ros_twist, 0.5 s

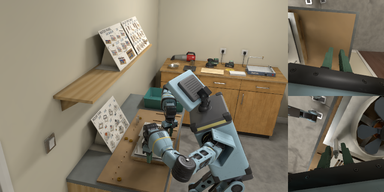R 324 -103 112, 2 0 -100, 85 53 1, 27. L 428 281 182, 1 1 -100, 29 96 1, 17. Base. Camera 330 1455 1141, 11 -90 -42, -99 -12 2

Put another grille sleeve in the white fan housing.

right_twist: {linear: {x: 0.099, y: -0.093, z: 0.118}, angular: {x: 0.01, y: 0.02, z: 0.28}}
right_gripper: {position: 0.031}
left_twist: {linear: {x: 0.000, y: 0.000, z: 0.000}, angular: {x: 0.00, y: 0.00, z: 0.00}}
left_gripper: {position: 0.017}
cmd_vel: {linear: {x: 0.000, y: 0.000}, angular: {z: 0.000}}
